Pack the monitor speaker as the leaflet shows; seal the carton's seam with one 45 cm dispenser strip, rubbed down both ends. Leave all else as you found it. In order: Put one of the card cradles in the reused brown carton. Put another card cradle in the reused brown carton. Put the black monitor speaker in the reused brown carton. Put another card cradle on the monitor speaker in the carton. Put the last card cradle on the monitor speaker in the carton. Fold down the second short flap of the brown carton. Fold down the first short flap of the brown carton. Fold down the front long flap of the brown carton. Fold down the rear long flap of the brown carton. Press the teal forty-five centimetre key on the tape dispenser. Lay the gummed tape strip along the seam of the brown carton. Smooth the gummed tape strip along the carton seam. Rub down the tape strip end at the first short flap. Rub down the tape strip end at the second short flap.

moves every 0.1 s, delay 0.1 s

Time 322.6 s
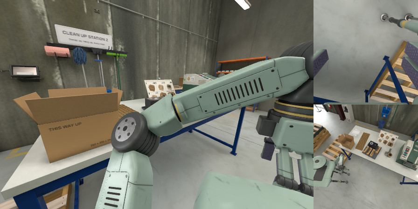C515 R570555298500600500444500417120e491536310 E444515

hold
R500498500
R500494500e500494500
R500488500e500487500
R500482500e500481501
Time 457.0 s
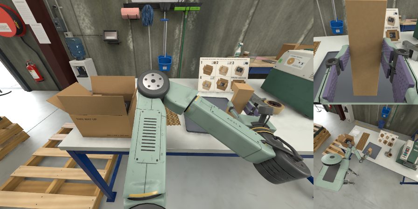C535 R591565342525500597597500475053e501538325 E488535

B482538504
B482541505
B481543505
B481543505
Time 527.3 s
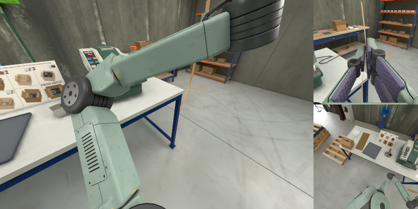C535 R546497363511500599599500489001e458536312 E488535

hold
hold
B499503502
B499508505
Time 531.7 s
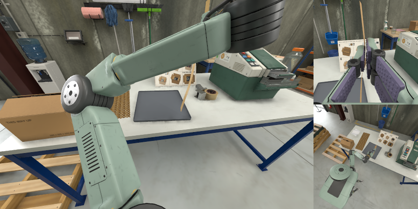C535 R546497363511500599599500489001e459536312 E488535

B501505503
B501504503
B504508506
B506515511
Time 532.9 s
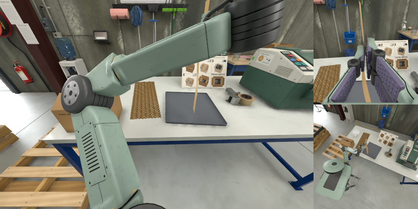C535 R546497363511500599599500489001e458536312 E488535

B518545530
B517542528
B516539527
B514535525
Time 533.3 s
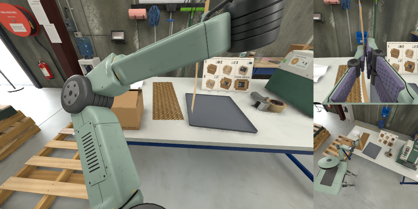C535 R546497363511500599599500489001e458536312 E488535

B512531522
B510525517
B508519513
B505513509
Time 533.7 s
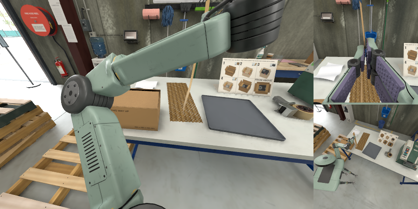C535 R546497363511500599599500489001e457536312 E488535

B502506505
hold
hold
hold
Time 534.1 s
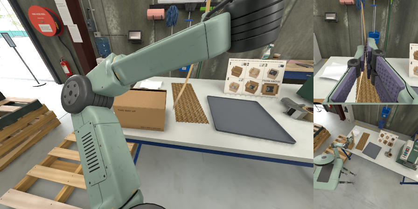C535 R546497363511500599599500489001e458536312 E488535

hold
hold
R494501502
R486501504
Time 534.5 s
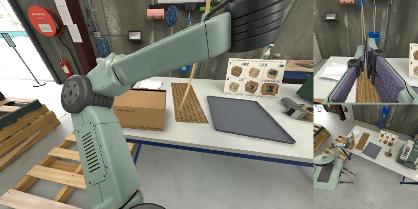C535 R546497363511500599599500489001e458536312 E488535

R475502507
R467502508500501499500
R459501510499501495500
R453498509499500491500
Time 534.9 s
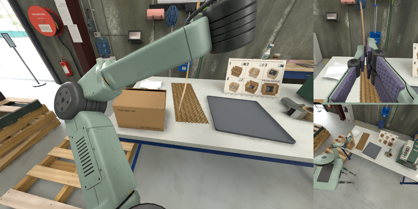C535 R537498366511500599599500489001e451542311 E488535

R448496508498500485500
R444496507498500481500
R442500508497500478500
R443504508497499478500
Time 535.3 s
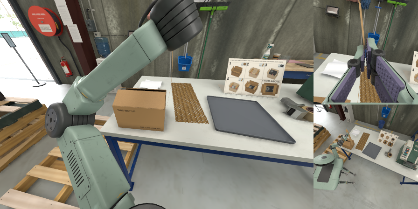C535 R516497369513500599597480488001e440555308 E488535

R444510507497499477500
R445514507498499477500
R447519507498500477500
R447523507497500477500
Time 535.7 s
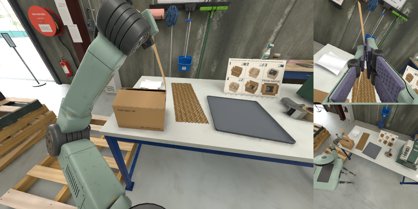C535 R496499372512500599588454489001e432572305 E488535

R449528506497500477500e496550493
R452531505497499477500
R456534506497499477500
R458537505497499477500
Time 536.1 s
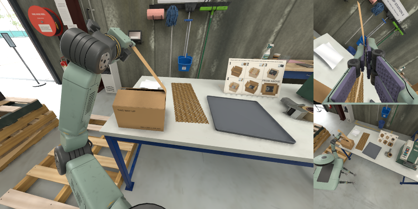C535 R473511374513500599565425492001e429593302 E488535

R461541505497499477500
R463545504497499476500
R467548504498499476500
R470550503498499477500
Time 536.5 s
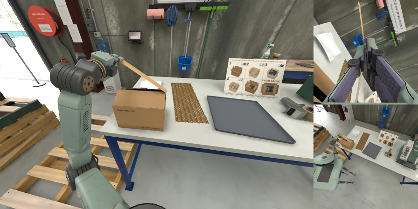C535 R459526376513500599541409495001e432614297 E488535

R474552503497499479500
R479552502497499482500
R484552502498499487500
R489547502499500492500
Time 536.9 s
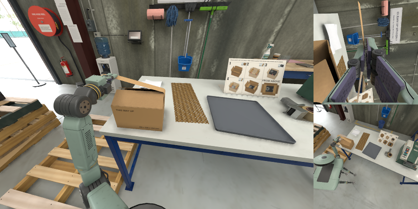C535 R447549377512500599508400499001e441636289 E488535

R492534501
R494522500500499498514
R497510500
R500504501
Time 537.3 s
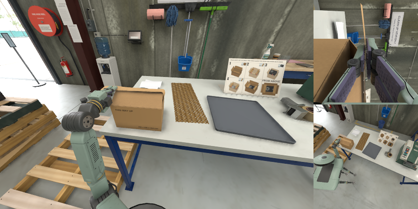C535 R444564378512499599500400499003e449648283 E488535

R501500501
hold
hold
hold
hold
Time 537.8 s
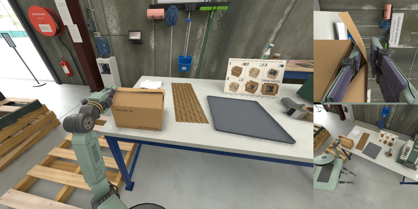C535 R444565378512500599500400500016e449648282 E488535

R502500500
hold
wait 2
R499500494
R498500487
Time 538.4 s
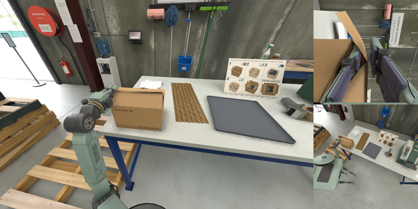C535 R445565378512500599500400500016e450648283 E488535

R497499478
R497497474498500502484
R500489479492501510500
R505479489485503520500
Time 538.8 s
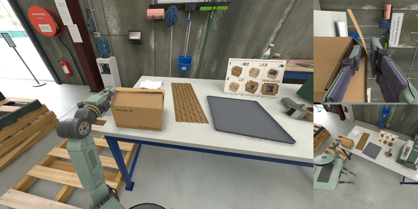C535 R444565370512500599501400500015e449649279 E488535

R511473498480506527500
R516471503477508531500
R522473506476510532500
R526476507475513531500e470404517
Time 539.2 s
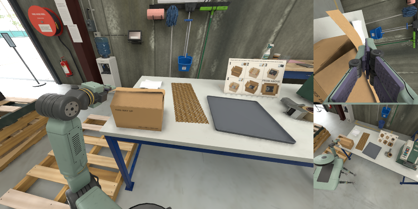C535 R446557368514524596529406520000e430624286 E488535

R530482508476516529500e476401503
R532485508476519528500
R535490509476521526500e495397490
R537495510475524524500e506396488
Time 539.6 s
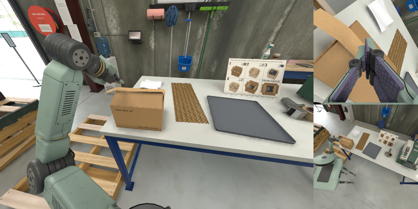C535 R459548371512565575574443537000e421586291 E488535

R533500508476524520500e519410494
R535502509476527517500e535435519
R533509509475528514500
R531513508476529512500
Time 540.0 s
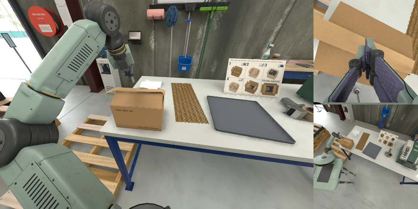C535 R473547375508590543596481520000e428549291 E488535

R524515506480524509500e535485531
R516512504486517506500e525486517
R507506501493508503500e513491506
hold
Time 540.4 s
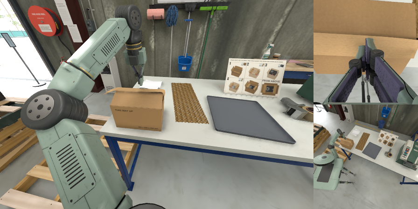C535 R483552377506599515600495492000e443541303 E488535

hold
hold
hold
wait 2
R499501501
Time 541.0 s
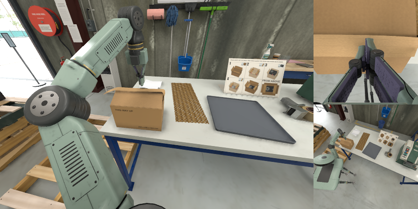C535 R484552377505599511599497488000e444540304 E488535

hold
hold
hold
R498505499498501501500
R495510499495501502500
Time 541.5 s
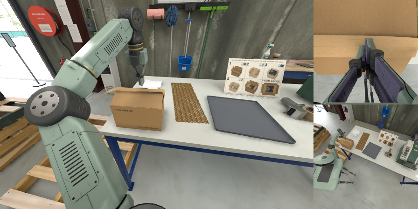C535 R484552378505599511599497488000e444541304 E488535

R491517499492500503500e502499501
R490521499492500504500e502496499
R493522499494500503500e498500498
R497522499
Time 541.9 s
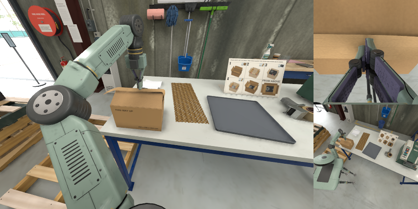C535 R481559377501600502599499488000e445540304 E488535

R499522499
R499527500
R500522501
R500514500
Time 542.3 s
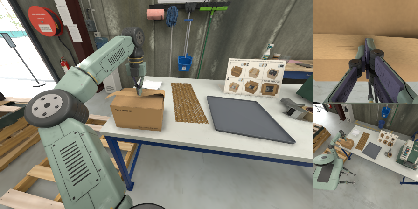C535 R480568377500600500599500488000e442544304 E488535

R500508500
hold
hold
hold
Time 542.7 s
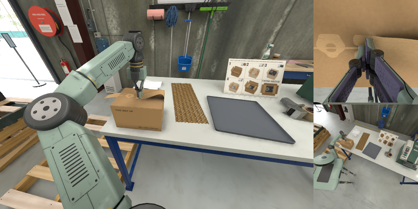C535 R480571377500600500599500488000e440545304 E488535

hold
hold
hold
hold
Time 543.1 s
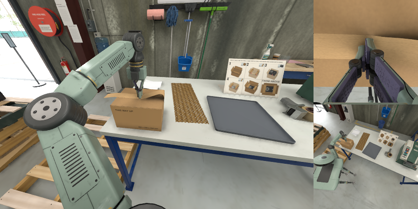C535 R480571377500600500599500488000e440545304 E488535

hold
hold
hold
hold
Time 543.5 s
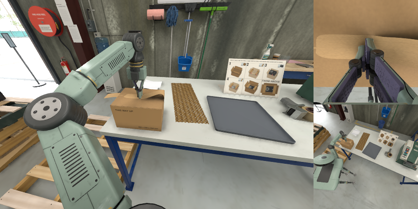C535 R480571377500600500599500488000e441545304 E488535

R500503502
R500502503
hold
R499501502
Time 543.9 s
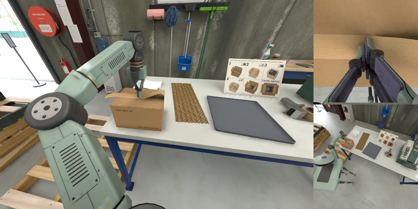C535 R480571377500600500599500488000e441545304 E488535

R495501502
R489501502
R480501503
R473502504
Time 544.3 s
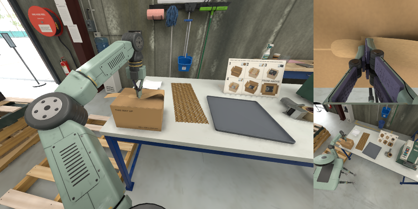C535 R478571378500600500599500487000e440545304 E488535

R470501505
R469502505
R469502505
R469502505
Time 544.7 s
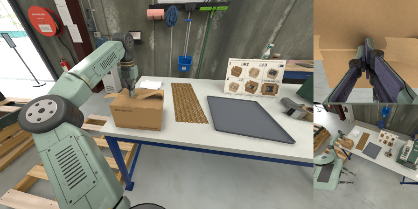C535 R467571379501600500599499487000e438546302 E488535

R469502505
R471502504
R476502503
R482502503
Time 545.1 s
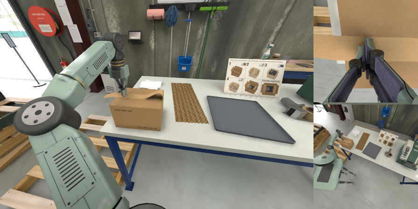C535 R456571381501600500599499488000e437547301 E488535

R490502502
hold
hold
hold
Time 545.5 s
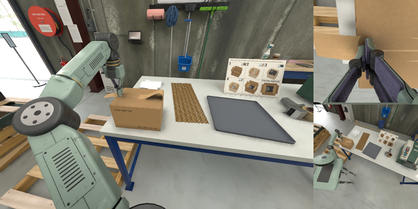C535 R451571382500600500599500488000e437547301 E488535

hold
hold
hold
hold
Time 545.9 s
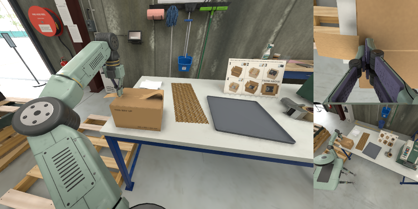C535 R451571382500600500599500488000e437547301 E488535

hold
hold
R498498501500500498500
R494496501500500496500
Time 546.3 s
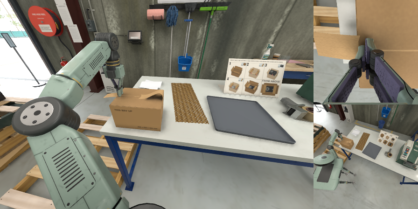C535 R451571382500600500599500488000e437547301 E488535

R486496502499500493500
R480497502498500489500
R477500502498500485500e503504506
R480505502498500482500e504502505
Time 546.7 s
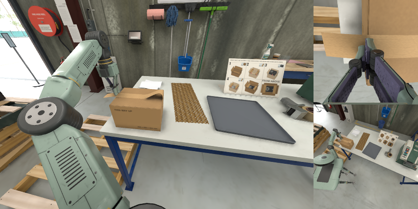C535 R445569382512599498598487488000e437548302 E488535

R487509502498500481500e504502505
R496513501498500482500e501506505
R503514500499500487500e495510501
R507514499499500491500e492511497
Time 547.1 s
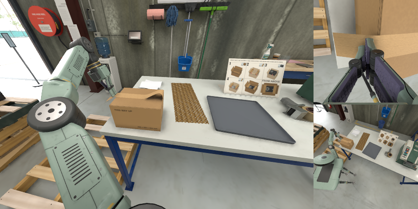C535 R440573383538593495592462489000e439549304 E488535

R508515499499500493500
R505519499499500493500
R502523500499500492500
R501525500499500492500
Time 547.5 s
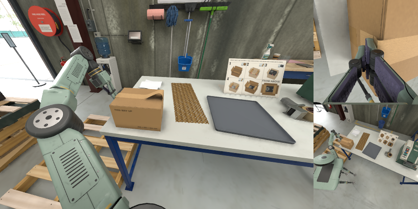C535 R443580382547588494588453489000e435554303 E488535

R500526501499500494500
R501527501
R501527500
R501525500
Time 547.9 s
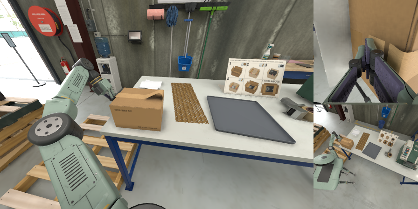C535 R443591383553585493584447490000e432562303 E488535

R501522500
R501517500
R500508500
R500503500
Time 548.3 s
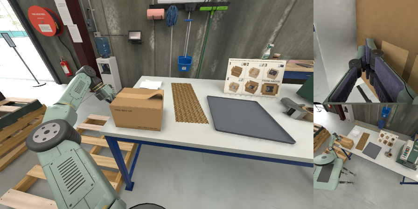C535 R443598383553585493584447490000e429566301 E488535

hold
hold
R496495501
R492488501
R490477501501500503500
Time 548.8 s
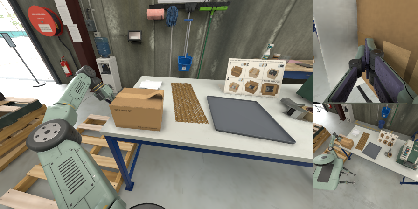C535 R442598383553585493584447490000e429566301 E488535

R490468501502500507500
R493458500503499512500
R496452499503499516500
R499451499503500517500
